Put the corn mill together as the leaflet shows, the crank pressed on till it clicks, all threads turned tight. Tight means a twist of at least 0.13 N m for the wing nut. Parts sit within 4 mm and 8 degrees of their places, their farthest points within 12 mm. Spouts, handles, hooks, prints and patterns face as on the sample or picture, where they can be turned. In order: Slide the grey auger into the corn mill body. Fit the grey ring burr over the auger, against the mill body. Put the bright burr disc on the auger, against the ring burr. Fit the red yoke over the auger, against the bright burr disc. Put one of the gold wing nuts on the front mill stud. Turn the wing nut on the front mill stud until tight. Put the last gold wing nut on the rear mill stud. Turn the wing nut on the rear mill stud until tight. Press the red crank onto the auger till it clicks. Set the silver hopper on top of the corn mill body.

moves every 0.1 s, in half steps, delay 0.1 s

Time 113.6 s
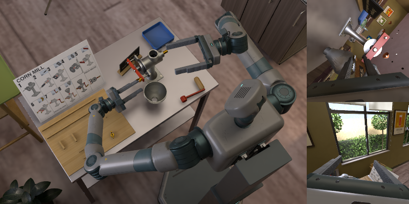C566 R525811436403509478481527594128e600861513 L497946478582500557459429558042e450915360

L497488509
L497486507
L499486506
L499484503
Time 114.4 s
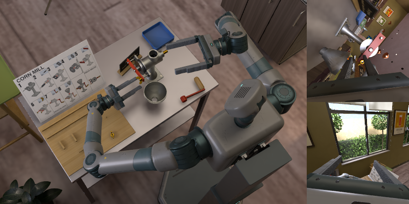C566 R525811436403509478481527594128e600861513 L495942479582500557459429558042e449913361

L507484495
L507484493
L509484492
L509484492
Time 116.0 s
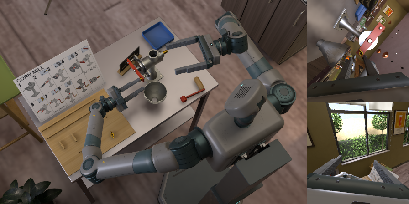C566 R525811436403509478481527594128e600861513 L500936474582500557459429558042e447910354

L511504488
L510508490
L509510492
L509510492
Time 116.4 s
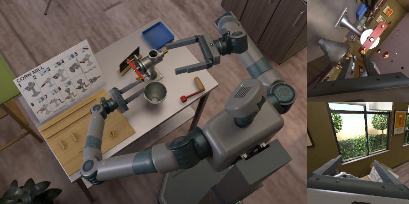C566 R525811436403509478481527594128e600861513 L501937472582500558459429558042e447910352

L507512495
L505512497
L503514498
L503518498
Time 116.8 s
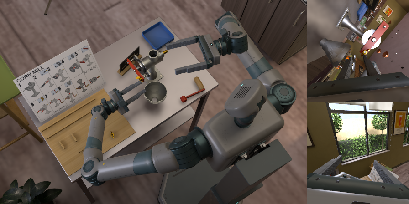C566 R525811436403509478481527594128e600861513 L501939472582499558459429557043e448912352

L503520501
L501520502
L499522503
L499526506
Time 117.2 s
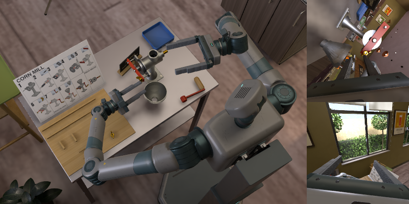C566 R525811436403509478481527594128e600861513 L501940472582498557459428556044e449913353

L497530507
L495532511
R501500504 L501500502498500501500
hold
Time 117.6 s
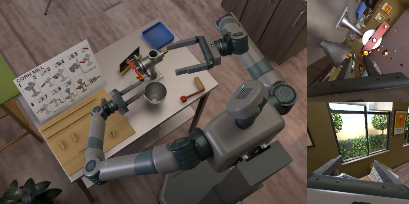C566 R526811435403509478481527594128e601862513 L501940472583496556459427555044e450914355

hold
hold
hold
hold
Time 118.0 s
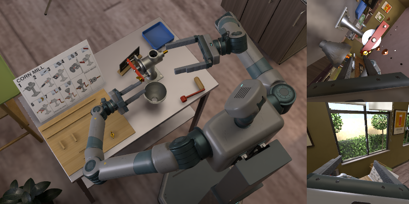C566 R525811436403509478481527594128e600862513 L501940472583496556459427555042e449914354

L495502496
L486502490
L472504478498500504500
L461506464497502509484
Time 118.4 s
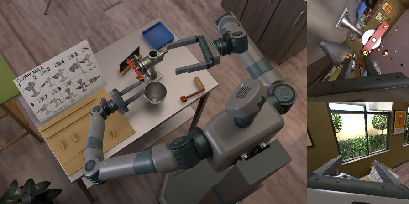C566 R526811437403509478481527594128e601861513 L500940471583497556459428556042e449913353

L455510453494506519500
L462512446492510527500
L473514443492514535500
L479516444492516542500
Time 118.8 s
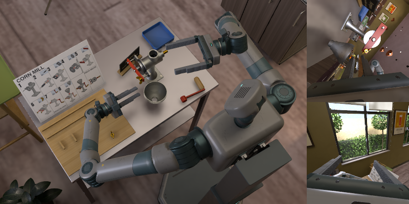C566 R525811436403509478481527594128e600861513 L493942464584508553470425559026e445905348

L482520442492518545500
L479520442490518546500
L478522440490518546500
L476520441490518546500
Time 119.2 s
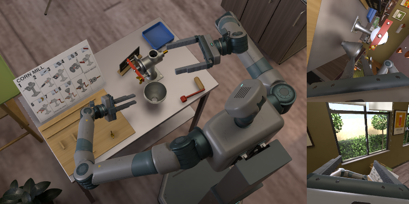C566 R525811437403509478481527594128e600861513 L490945455585528545492424564026e442897345

L476520441490518546500
L476518441490518546500
L476518441490518546500
L473518441490518546500
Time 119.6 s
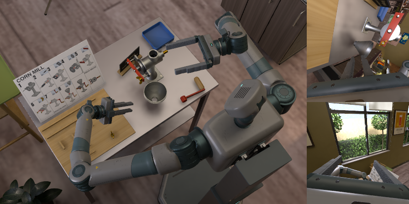C566 R525811436403509478481527594128e600861513 L485949445578552534518429568026e439888341

L473518441489518544500
L472518439489520544500
L471516440490520546500
L471516440490520546500
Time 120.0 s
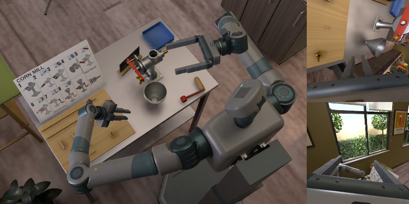C566 R525811436403509478481527594128e600861513 L481952435565573523543441568026e438881338

L470514443490518546500
L470514443490518546500
L470512443492518545500
L469512441492518545500
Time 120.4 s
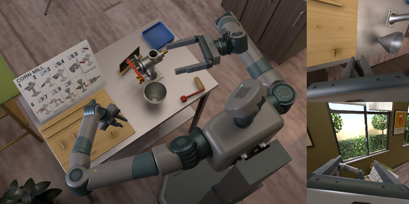C566 R525811436403509478481527594128e600861513 L475955426545588512564459565026e438876335

L469512441489518544500
L467512442489518544500
L466516448491516543500
L468522454491516540500
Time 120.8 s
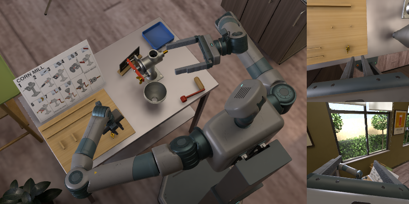C566 R525811436403509478481527594128e600861513 L469958415518598503579483558026e438874331

L474532469493512532500
L480540485496510522500
L486542497
L491536501499502506500
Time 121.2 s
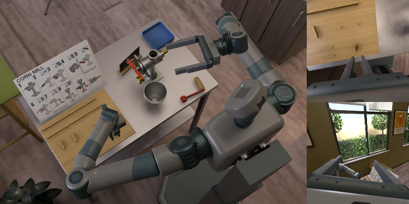C566 R525811436403509478481527594128e601861513 L464964410501600499585500553026e438876332

L496522505
hold
hold
hold
